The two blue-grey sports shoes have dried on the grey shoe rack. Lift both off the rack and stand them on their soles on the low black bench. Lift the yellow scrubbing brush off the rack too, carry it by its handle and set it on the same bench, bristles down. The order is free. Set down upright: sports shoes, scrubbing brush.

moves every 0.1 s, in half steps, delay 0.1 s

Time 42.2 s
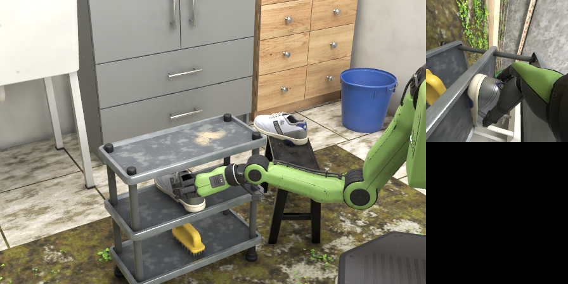C527 R487719602448550569420499441096t515487623i521604625m504606625r488607622e602698570

R484514520502502501500
R487512515
hold
R499502502
hold
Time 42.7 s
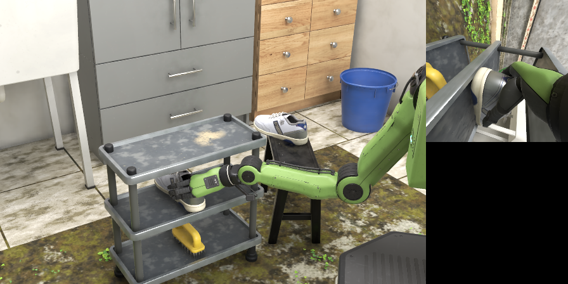C527 R483722607449550570419500442096t515487623i521604625m504606625r488607622e598695573

Rt500510501i500495500m500494500r500495500
hold
Rt500509501i500497500m500495500
Rt500507500i500506498m500494500r500496500
Rt500507500r500496500
Rt500506500m500494500r500496500
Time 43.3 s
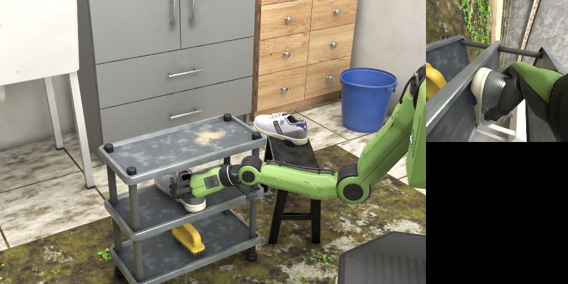C527 R484722607449550570419500442084t515499624i521597627m504599625r488601622e598695573

Rt500507500m500495500r500496500
Rt500507500m500495500r500496500
Rt500506500m500495500r500496500
Rt500501500m500495500r500496500
Rm500495500r500496500
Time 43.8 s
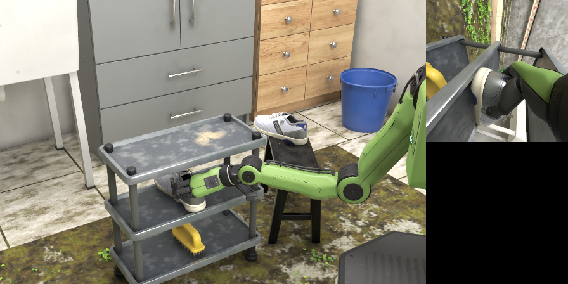C527 R484722607449550570419500442073t515508624i521600626m504591625r488594622e598695573

Rm500495500r500496500
Rm500495500r500496500
Rm500495500r500496500
Rm500495500r499496500
Rt500506500i500501500m500499500r499501500
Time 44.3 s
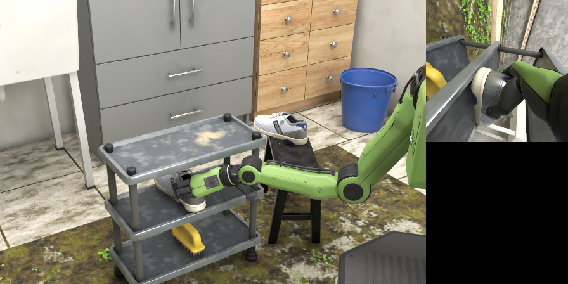C527 R484722607449550570419500442069t515507624i521600626m504583625r488587622e598695573

Rt501521499i500493502m500496500r500502500
Rt502534495i500485503m500492499
R500498500t502536493i500482503m500488498
R501494498503498503500t502536492m500486497r500499500
R500490494507496504500i499489501m500485497
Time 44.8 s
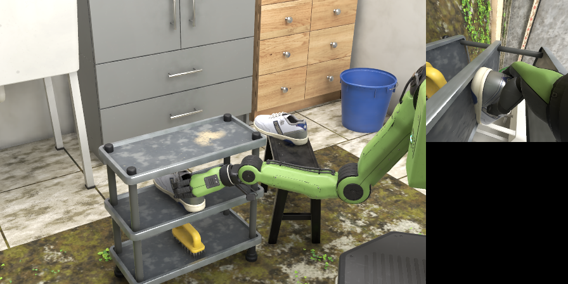C527 R484722607449550571419500442062t515511625i521592628m504583625r488588622e598695573

R500484492509496507500t502537491m500486497
R502482494509496507500i500493501r500499500
R504486495507496506500
R502486494507498506500
hold
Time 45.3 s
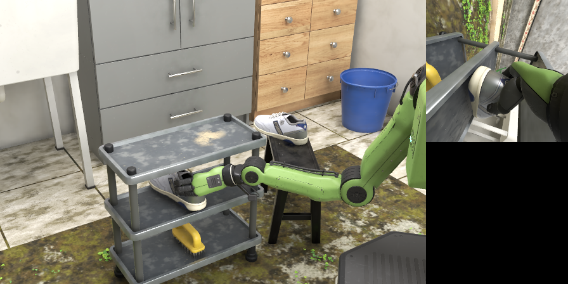C527 R484718606445542572421500439058t516513625i520589628m504583625r488587622e600697572

R500496500
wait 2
R500498500502500501500
Rt500533492m500485497
R505492497
R513484491500500500500
